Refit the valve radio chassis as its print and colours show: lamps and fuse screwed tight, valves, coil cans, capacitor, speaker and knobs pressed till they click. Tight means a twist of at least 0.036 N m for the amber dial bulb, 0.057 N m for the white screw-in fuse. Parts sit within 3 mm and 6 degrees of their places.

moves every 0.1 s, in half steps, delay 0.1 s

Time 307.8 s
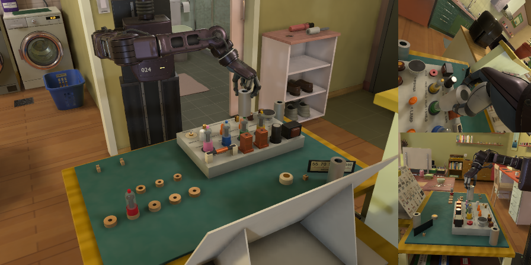C530 R533606498500600500595500470035t513513605i520561606m505562605r491536547l482535543e445566492

R500520503499500502500
R503542503497500503500t501510498i499492498
R503560503i499493498
R502568501t501511498i499492498
R499564502t501515498i499491498m500496499
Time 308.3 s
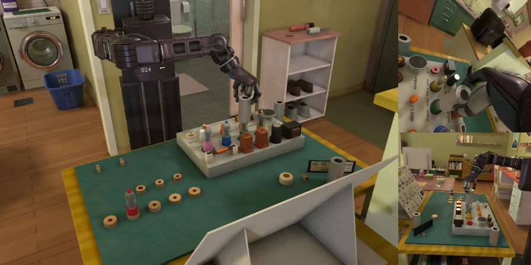C530 R534616498499600499595501470035t513513604i520561606m505562605r491536547l482535543e446572492

R499554502t501521496i498488497m500493498
R499540502t502522495i498487497m500492498
R500528503
R500522503t502520496i499488497m500493498e502528501
R500522503t502518496e502528501
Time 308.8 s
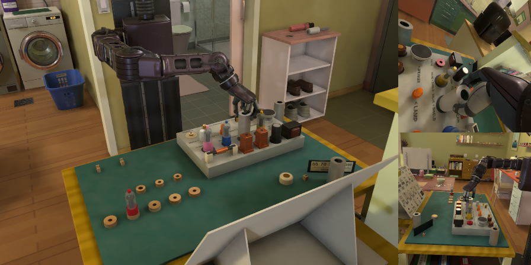C530 R534627498499600499595501470034t513514604i520561605m505562605r491536547l482535543e446580492

R499524502t502517497i499489498e502526501
R500526500t502516497i498490498m500495499e502518501
hold
R500512503
hold
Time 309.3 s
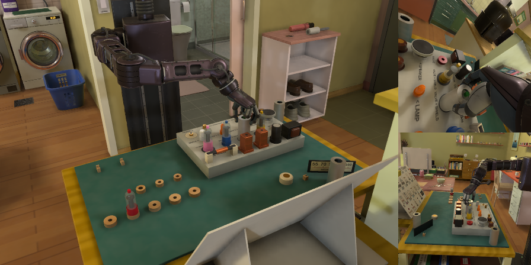C530 R533631498499600499595500470035t513514604i520561605m505562605r491536547l482535543e446583492

hold
R502504501t501512498i499492498m500496499
R502502501t500504500i500497500m500499500
Rt500499500i500501500m500501500
R499496502t500497500i500504500m500503500
R497472500t500496500i500505500m500505500
R491446495t500494500i500510500m500508500r500498502l500500501
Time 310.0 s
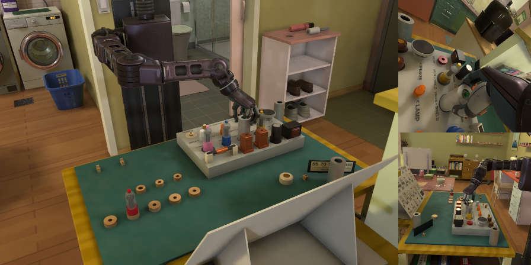C530 R533629498499600499595501470041t512511604i520564605m505565605r491536547l482535543e445582492

R470432480t500497500i500507500r500499502l500498505
R444436464m500504500r500498506
R421458448l500499502
R409482438r500500503l501500501
R404496434r500500502l501500501e399500474
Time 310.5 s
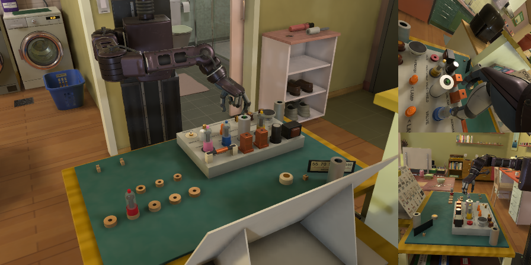C530 R518617488499600499595500470050t512507604i520571605m505571605r491534553l482533547e430576485

R405500435r500500502
R404500437
R404500437l500500502
R403500436r500500501
R404500434e412504506
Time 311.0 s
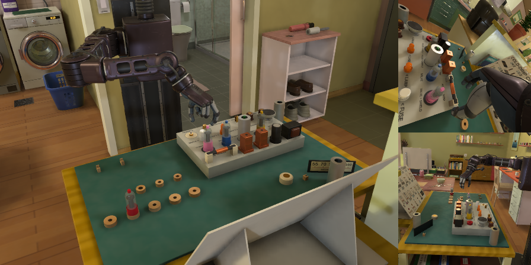C530 R493617470499600499595500470050t512507604i520571605m505571605r492534555l482533550e405578483

R405498435501500498500e420502509
R405498435e425502513
R405498435
R405498435
R407500437
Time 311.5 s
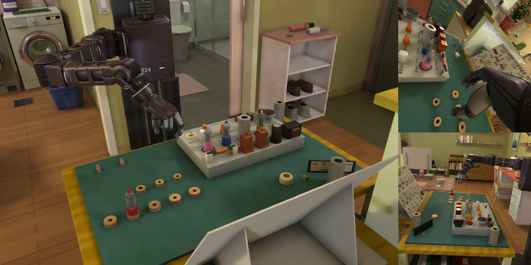C530 R468617453500600500595500470050t512507604i520571605m505571605r492534556l482533550e386579486

R405500435
R407500437
R410500439
R428498452
R447498464e489492504
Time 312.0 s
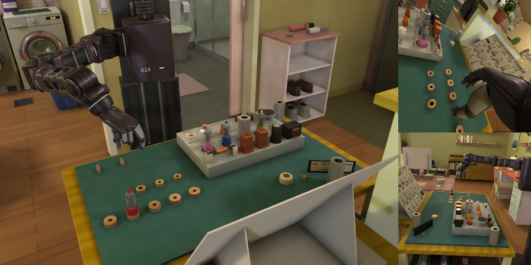C530 R445617437500600500595500470050t512507604i520571605m505571605r492534556l482533550e377581490

R471498482e497494500
Re497496500
hold
hold
B500501501
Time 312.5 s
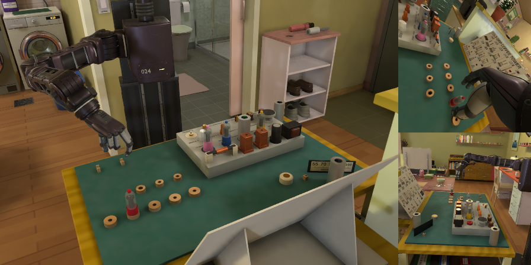C530 R441617434500600500595500470050t512507604i520571605m505571605r492534556l482533550e377580490

B499505510
B498513527
B497522545
B496528558
B495531563
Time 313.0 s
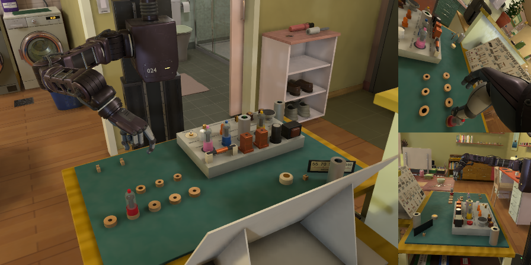C530 R466617438500600500598500481050t512507604i520571605m505571605r492534556l482533550e395580486

B495529561
B496524550
B498516534
B499508516
B501506513
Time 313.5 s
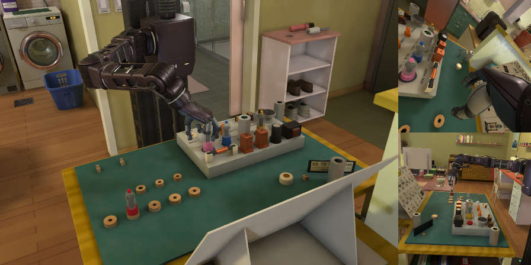C530 R499617449500600499600500497050t512507604i520571605m505571605r492534556l482533550e421580485

R497500500 B502512526
B503522545
B503530558
B503533563
B503531560
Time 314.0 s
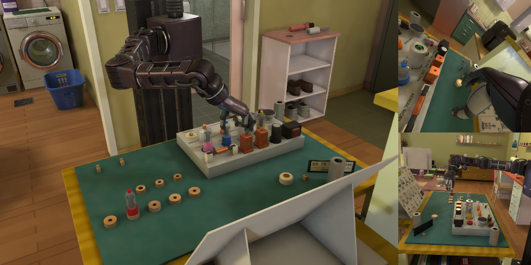C530 R532617462500600500599500512050t512507604i520571605m505571605r492534556l482533550e450580485

B503525551
B502517534
B501508516
B502506513
B506512527
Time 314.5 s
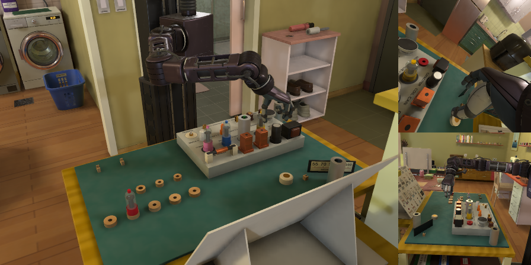C530 R554617474500600500597500524050t512507604i520571605m505571605r492534556l482533550e470580488

B509521546
B511527559
B512529563
B511528559
B509523549
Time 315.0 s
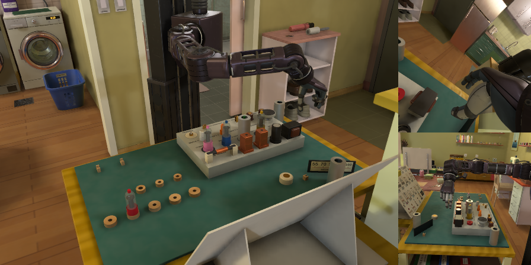C530 R592617499500600500591500542050t512507604i520571605m505571605r492534556l482533550e506580496

B506515532
B503506514
hold
hold
hold
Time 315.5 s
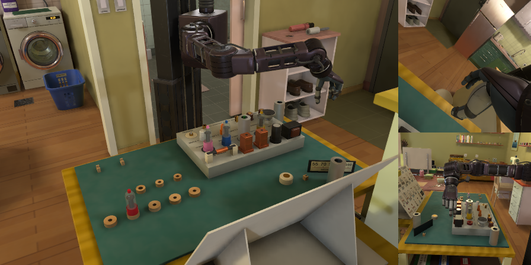C530 R600617506500600500588500547050t512507604i520571605m505571605r492534556l482533550e516580499

hold
hold
hold
hold
R495498481500514500500t500493500i500507500m500507500
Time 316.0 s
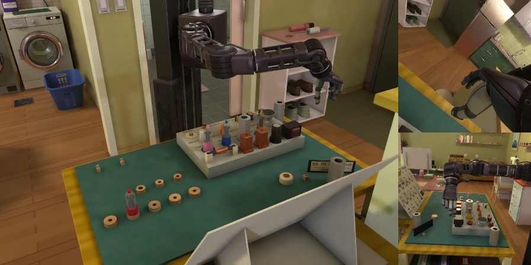C530 R601617507500600500588500547050t512507604i520571605m505571605r492534556l482533550e516580499

R491498454500530500500m500508500
R487498427500548500500
R486498413500556500500t500497500
R484498406500562500500
R482498405498562499500
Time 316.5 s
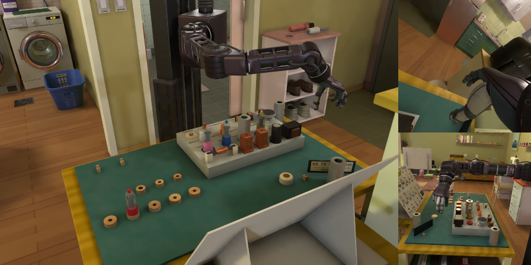C530 R598617488500600500600500508065t512500604i520578605m505578605r492534556l482533550e510579497

R482498405498562499500
R485498405498562499500e497488500
R485498405500564500500e512486502
R484502406499562502500e519490505
R484512406499560502500
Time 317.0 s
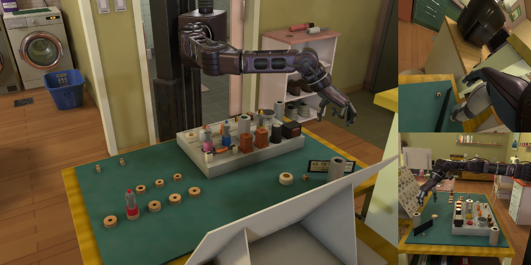C530 R594617463500600501589500454065t512500604i520578605m505578605r492534556l482533550e511577498

R486528413497556500500
R488550433497546500500
R493564455497532500500
R496564476500518500500
R499552492
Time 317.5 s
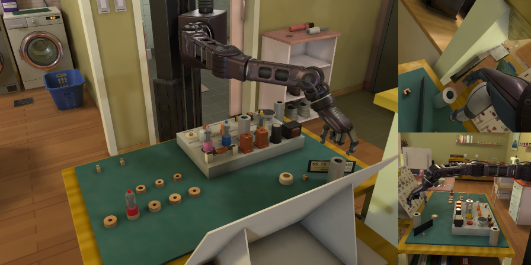C530 R591630447500600500567500426065t512500604i520578605m505578605r492534556l482533550e519582501

R498528499
R499508504497500500500
R499498504
hold
R502498504t500505500i500496500m500494501
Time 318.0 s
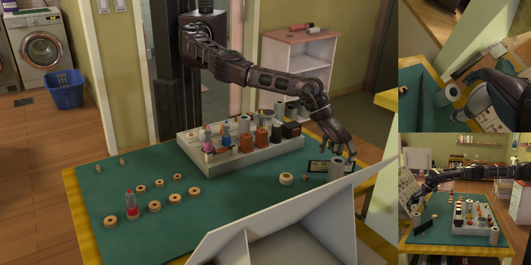C530 R591634446500600500567500425065t512500604i520578605m505578605r492534556l482533550e519584501

R512504507
R520510511t500505500i500496500m500495500
R518518510t500505500
R509524508t501518499i499491500m500492499r500500498l500500498
R502528504t500506500i499497500m500497500r500500499l501500500
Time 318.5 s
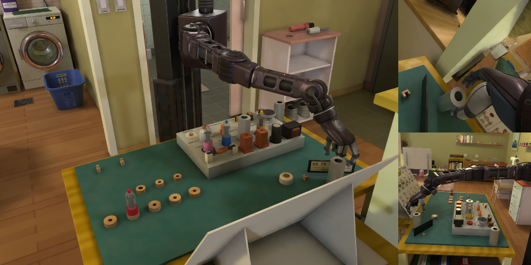C530 R594638447500600500567500425050t513509605i520572606m505572605r492534555l482533550e524586503

R500524503t501517498i499491499m500491499r500500498l500500498
R500514503t500492500i500503500m500503500r500500501l500500501
Rl500500501
Rt500488500i501505500m500506500
R497498503t500494500i500502500m500503500
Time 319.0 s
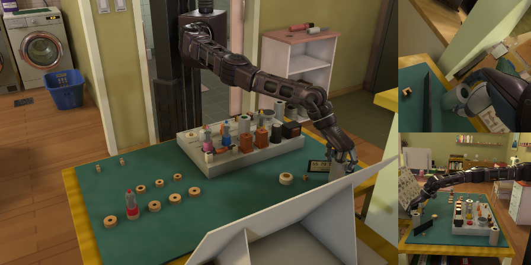C530 R595641447500600500567500426049t513509604i520571605m505571605r492534555l482533550e525588504

Rt500498500
hold
Rt500501500
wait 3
R499496504
hold
hold
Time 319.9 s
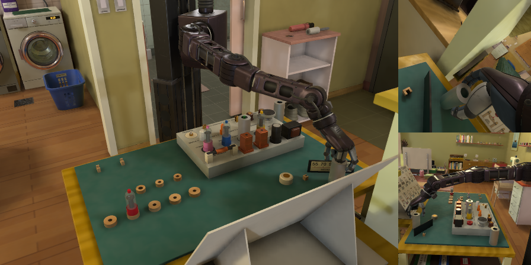C530 R595641448500600500567500425052t513507604i520572605m505572605r492534555l482533550e524588504

hold
R499498502t500506500i500489500m500489500
hold
Ri500494500m500495500
Rt500504500i500497499m500497500
Rt500508499i500495499m500497499
Rt502526494i499485497m500487496r500500498l500500498
